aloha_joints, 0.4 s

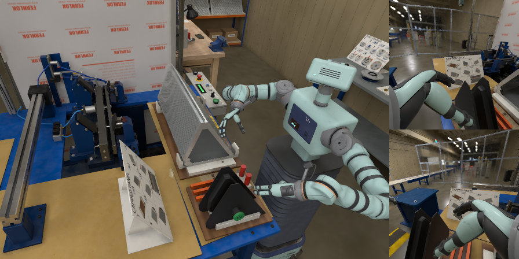R joints 75 38 -38 110 83 -87 120, 484 38 1271, 0 73 -68, 100 0 0, 81, tips 13 -8 104, 18 84 105, 4 87 106. L joints 35 85 -10 98 133 -69 54, 484 326 1252, 0 -73 -68, -100 0 0, 79, tips 13 6 104, 17 -85 105, 3 -87 106. Torso joints 338. Base. Camera 963 808 1984, -28 -73 -62, -95 32 5
[0.611, 1.481, -0.169, 1.713, 2.323, -1.203, 0.941, 0.98, 0.013, 0.006, 0.104, 0.017, -0.085, 0.105, 0.003, -0.087, 0.106, 1.307, 0.670, -0.658, 1.915, 1.454, -1.522, 2.093, 1.00, 0.013, -0.008, 0.104, 0.018, 0.084, 0.105, 0.004, 0.087, 0.106, 0.338, 0.000, 0.000, 0.000]

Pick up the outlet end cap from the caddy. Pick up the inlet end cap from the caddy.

[0.543, 1.348, -0.196, 1.604, 2.253, -1.171, 0.772, 0.78, 0.013, -0.006, 0.105, 0.017, -0.077, 0.106, 0.003, -0.080, 0.105, 1.120, 0.635, -0.693, 1.882, 1.265, -1.361, 1.938, 0.79, 0.013, 0.005, 0.106, 0.018, 0.074, 0.106, 0.004, 0.079, 0.106, 0.338, 0.000, 0.000, 0.000]
